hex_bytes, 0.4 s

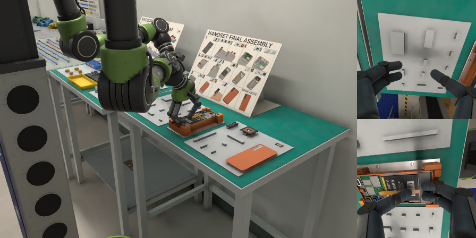R 19 496 1032, 7 100 5, -79 9 -60, 16, tips 0 -17 130, 12 16 130, -12 16 130. L -45 449 1249, 0 100 0, 60 0 -80, 52, tips 0 35 133, 12 -34 134, -12 -34 134. Base. Camera 527, -1 43 90, 100 2 0

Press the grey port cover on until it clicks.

9CD66E7CA7CA80881DDC18008008008007EE7F38007F07F880080080080080080094A800800800800800800800800800800800800
